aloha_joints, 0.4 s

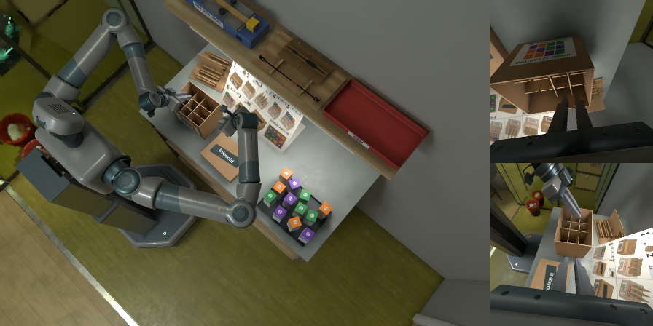R joints 90 67 -80 111 -61 75 -49, 524 -268 262, -2 57 -82, 100 4 0, 16. L joints 101 8 -106 130 58 -94 127, 520 -22 185, 62 2 -79, -4 100 0, 16. Torso joints 754. Base. Camera 181 -809 1723, 17 22 -96, 67 -74 -5
[1.768, 0.136, -1.845, 2.271, 1.013, -1.649, 2.216, 0.12, 1.565, 1.175, -1.401, 1.945, -1.060, 1.311, -0.864, 0.12, 0.754, 0.000, 0.000, 0.000]

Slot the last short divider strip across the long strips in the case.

[1.843, 0.320, -1.793, 2.216, 1.028, -1.424, 1.804, 0.14, 1.566, 1.173, -1.401, 1.944, -1.061, 1.312, -0.862, 0.12, 0.754, 0.000, 0.000, 0.000]
